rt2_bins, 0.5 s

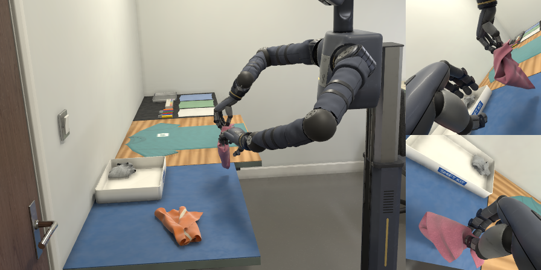R 495 -198 225, -5 1 -100, 98 -18 -5, 0, tips 15 41 123, 22 56 126, 4 56 125, -13 50 122, -28 53 109. L 475 35 203, 29 -61 -74, -32 66 -67, 40, tips 15 -19 124, 21 -74 126, 4 -74 126, -13 -75 121, -28 -77 109. Base. Camera 556 1844 748, 2 -97 -26, -100 0 -6

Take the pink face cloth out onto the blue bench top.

0 127 136 128 128 128 144 255 128 128 128 128 128 128 128 128 128 128 128 128 128 128 128 127 138 128 133 131 132 148 128 128 128 128 128 128 128 128 128 128 128 128 128 128 128 128 128 128
